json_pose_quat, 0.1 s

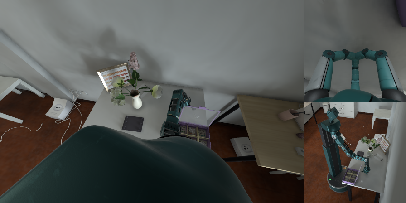R 562 105 27, 0 0 -100, -77 64 0, 0, tips 0 -6 137, 6 3 137, -6 3 137. Base. Head 38 58. Camera 84 42 809, 42 33 -85, 62 -79 0
{"arm": {"position": [0.562, 0.105, 0.027], "rotation": [0.000, -0.423, 0.906, -0.002], "gripper": 0.000, "thumb": [0.000, -0.006, 0.137], "index": [0.006, 0.003, 0.137], "middle": [-0.006, 0.003, 0.137]}, "base": [0.000, 0.000, 0.000], "head": [0.665, 1.013]}

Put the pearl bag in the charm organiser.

{"arm": {"position": [0.568, 0.110, 0.037], "rotation": [0.000, -0.424, 0.906, -0.001], "gripper": 0.017, "thumb": [0.000, 0.012, 0.122], "index": [-0.016, -0.010, 0.114], "middle": [0.017, -0.010, 0.113]}}
